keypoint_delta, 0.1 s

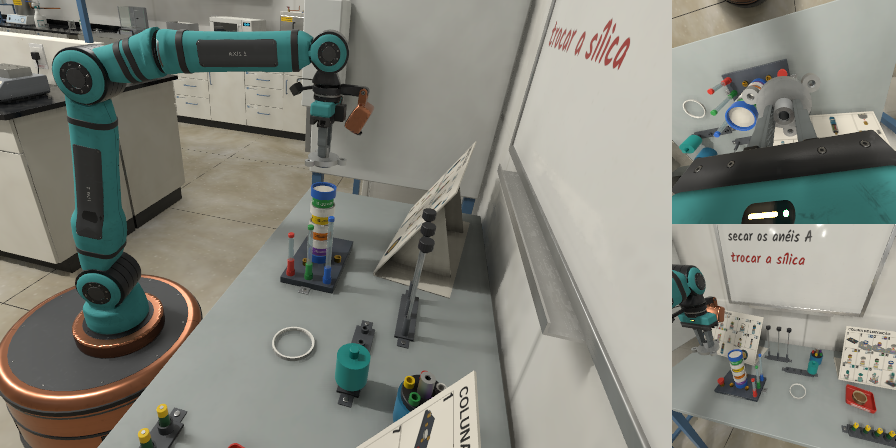R -7 316 942, 0 100 0, 25 0 97, 26. Camera 588, 3 49 87, 100 -7 0

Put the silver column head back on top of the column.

R503479444502500504499501492
